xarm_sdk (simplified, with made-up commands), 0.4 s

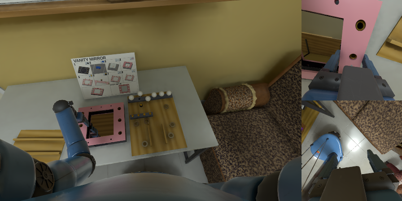R 31 -511 117, 0 0 -100, -40 -92 0, 94. L 425 459 61, 0 -1 -100, -20 98 -1, 70. Base. Camera 98 3 884, 54 3 -84, 5 -100 0
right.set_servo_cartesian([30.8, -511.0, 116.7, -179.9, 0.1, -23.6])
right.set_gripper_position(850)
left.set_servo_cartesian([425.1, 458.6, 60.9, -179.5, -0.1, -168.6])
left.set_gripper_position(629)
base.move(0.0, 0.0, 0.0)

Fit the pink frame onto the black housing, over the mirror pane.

right.set_servo_cartesian([31.6, -510.9, 116.8, -180.0, 0.2, -23.6])
left.set_servo_cartesian([425.7, 458.2, 56.6, -179.0, -0.2, -168.6])
left.set_gripper_position(540)
